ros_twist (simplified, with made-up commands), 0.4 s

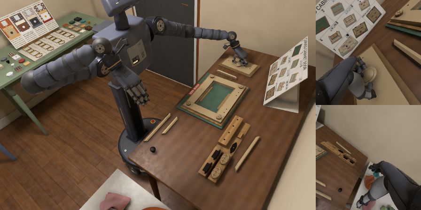R 401 -300 451, 0 0 -100, 100 0 0, 96, tips 15 -12 123, 21 106 124, 4 106 125, -13 107 122, -28 104 102. L 486 649 12, -1 0 -100, -100 10 1, 26, tips 16 -19 107, 16 -76 107, 6 -44 68, -10 -40 60, -21 -40 54. Base. Camera 919 -704 1052, -49 49 -72, 78 61 -11

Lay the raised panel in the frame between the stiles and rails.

right_twist: {linear: {x: 0.000, y: 0.000, z: 0.000}, angular: {x: 0.00, y: 0.00, z: 0.00}}
right_gripper: {position: 0.096}
right_thumb: {thumb_x: 0.000, thumb_y: 0.000, thumb_z: 0.000}
right_index: {index_x: 0.000, index_y: 0.000, index_z: 0.000}
right_middle: {middle_x: 0.000, middle_y: 0.000, middle_z: 0.000}
right_ring: {ring_x: 0.000, ring_y: 0.000, ring_z: 0.000}
right_little: {little_x: 0.000, little_y: 0.000, little_z: 0.000}
left_twist: {linear: {x: 0.004, y: -0.062, z: 0.119}, angular: {x: 0.00, y: 0.00, z: -0.23}}
left_gripper: {position: 0.011}
left_thumb: {thumb_x: 0.000, thumb_y: 0.000, thumb_z: 0.000}
left_index: {index_x: 0.000, index_y: 0.004, index_z: 0.000}
left_middle: {middle_x: 0.000, middle_y: 0.000, middle_z: -0.007}
left_ring: {ring_x: 0.000, ring_y: -0.002, ring_z: -0.004}
left_little: {little_x: -0.002, little_y: -0.002, little_z: -0.007}
cmd_vel: {linear: {x: 0.000, y: 0.000}, angular: {z: 0.000}}
